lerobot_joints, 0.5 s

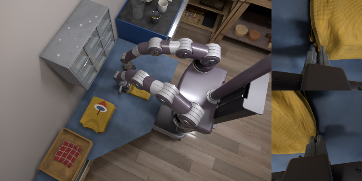R joints -13 83 4 54 5 51 -82, 518 -65 789, -21 2 -98, 98 3 -21, 5. L joints -13 72 21 52 6 48 -80, 492 74 788, -23 -3 -97, -97 -4 23, 8. Torso joints 780. Base. Camera 260 427 1957, 13 -30 -94, -91 -41 0
{"right_j1.pos": -13.4, "right_j2.pos": 82.9, "right_j3.pos": 4.0, "right_j4.pos": 54.0, "right_j5.pos": 4.9, "right_j6.pos": 50.7, "right_j7.pos": -81.5, "right_grip.pos": 5, "left_j1.pos": -12.6, "left_j2.pos": 72.5, "left_j3.pos": 20.6, "left_j4.pos": 51.5, "left_j5.pos": 6.3, "left_j6.pos": 48.1, "left_j7.pos": -79.9, "left_grip.pos": 9, "t1.pos": 779.5, "forward.pos": 0.0, "left.pos": 0.0, "turn_left.pos": 0.0}

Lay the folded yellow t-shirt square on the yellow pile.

{"right_j1.pos": -13.6, "right_j2.pos": 78.9, "right_j3.pos": 5.0, "right_j4.pos": 57.5, "right_j5.pos": 4.9, "right_j6.pos": 50.1, "right_j7.pos": -81.5, "right_grip.pos": 5, "left_j1.pos": -12.7, "left_j2.pos": 68.8, "left_j3.pos": 21.6, "left_j4.pos": 54.3, "left_j5.pos": 6.3, "left_j6.pos": 48.0, "left_j7.pos": -79.8, "left_grip.pos": 8, "t1.pos": 779.6, "forward.pos": 0.0, "left.pos": 0.0, "turn_left.pos": 0.0}
